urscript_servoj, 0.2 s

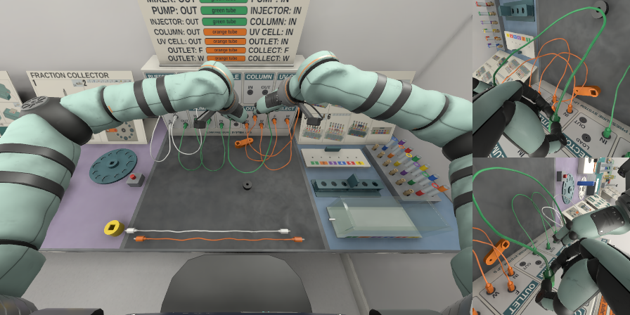R joints 80 58 -57 112 87 -68 -15, 548 -94 1095, 70 -15 -70, 0 98 -20, 3, tips 15 27 90, 16 48 92, 6 38 53. L joints 88 40 -66 102 83 -84 -6, 549 17 1068, 71 30 -64, 0 90 43, 3, tips 15 -27 91, 15 -48 92, 5 -38 52. Torso joints 271. Base. Head 0 46. Camera 127 -1 1392, 62 0 -79, 0 -100 0
servoj([1.3939, 1.0192, -1.0026, 1.9475, 1.5108, -1.1948, -0.2692]) # right
rq_move(244) # right
set_thumb([0.015, 0.027, 0.090]) # right
set_index([0.016, 0.048, 0.092]) # right
set_middle([0.006, 0.038, 0.053]) # right
servoj([1.5355, 0.7026, -1.1446, 1.7882, 1.4532, -1.4747, -0.1094]) # left
rq_move(244) # left
set_thumb([0.015, -0.027, 0.091]) # left
set_index([0.015, -0.048, 0.092]) # left
set_middle([0.005, -0.038, 0.052]) # left
set_torso([0.271])
set_base([0.000, 0.000, 0.0000])
set_head([0.0011, 0.8017])

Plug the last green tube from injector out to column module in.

servoj([1.4008, 1.0420, -0.9974, 2.0014, 1.5036, -1.2101, -0.2251]) # right
rq_move(255) # right
set_thumb([0.016, 0.043, 0.081]) # right
set_index([0.018, 0.034, 0.083]) # right
servoj([1.5483, 0.7184, -1.1463, 1.8410, 1.4565, -1.4997, -0.0608]) # left
rq_move(254) # left
set_thumb([0.015, -0.035, 0.087]) # left
set_index([0.016, -0.042, 0.089]) # left
set_base([0.007, -0.001, 0.0001])
